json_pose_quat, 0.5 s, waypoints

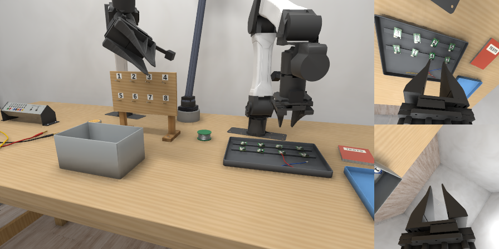R 422 107 1086, 62 61 -48, -12 69 72, 24. L 203 400 931, -11 4 -99, -26 96 7, 28. Camera 876 430 1117, -86 -43 -29, -44 90 -1
{"right": {"position": [0.422, 0.107, 1.086], "rotation": [0.328, 0.080, 0.858, 0.388], "gripper": 0.024}, "left": {"position": [0.203, 0.400, 0.931], "rotation": [0.050, 0.133, -0.989, -0.029], "gripper": 0.028}}

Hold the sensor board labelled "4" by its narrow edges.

{"done": true}
